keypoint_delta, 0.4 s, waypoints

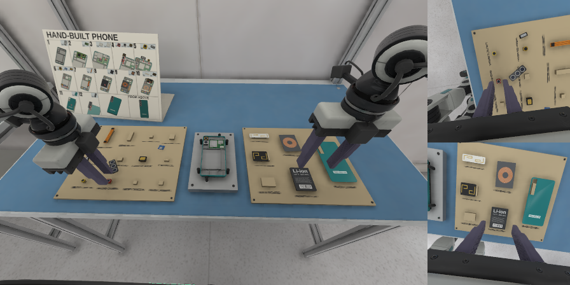R 259 361 243, -1 100 0, 100 1 -2, 66. L -300 417 237, 0 100 0, 2 0 100, 22. Base. Head 2 50. Camera 460, 0 76 65, 100 0 0

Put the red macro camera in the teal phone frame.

R500500500 L499520501499499499501499499 B500500500
